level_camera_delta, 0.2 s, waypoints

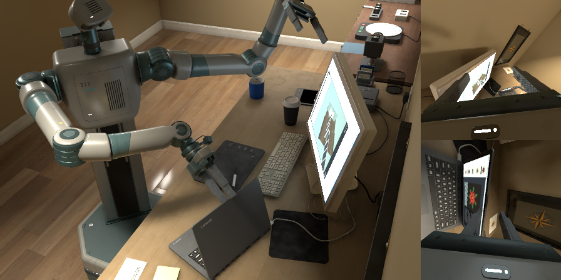R -1 973 1022, 57 57 -59, 40 -82 -40, 50. L 334 655 1531, 21 34 -92, -76 -53 -37, 128. Camera 1199, -3 59 81, 100 6 0

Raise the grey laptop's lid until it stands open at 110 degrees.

R537493462496500496499 L500500500
